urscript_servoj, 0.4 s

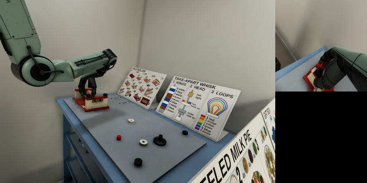R joints -13 11 96 39 -106 -83, 463 214 115, 0 0 -100, -30 96 0, 54, tips 19 20 149, 31 93 150, 8 93 149, -13 48 80. Torso joints 840. Base. Camera 123 -541 370, 68 69 -25, 73 -68 13
servoj([-0.2301, 0.1848, 1.6815, 0.6734, -1.8455, -1.4446])
rq_move(135)
set_thumb([0.019, 0.020, 0.149])
set_index([0.031, 0.093, 0.150])
set_middle([0.008, 0.093, 0.149])
set_ring([-0.013, 0.048, 0.080])
set_torso([0.840])
set_base([0.000, 0.000, 0.0000])

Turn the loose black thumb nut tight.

servoj([-0.2721, 0.1668, 1.7026, 0.6697, -1.8226, -1.4108])
rq_move(134)
set_thumb([0.019, 0.019, 0.149])
set_ring([-0.013, 0.049, 0.079])
set_base([0.000, 0.000, -0.0003])
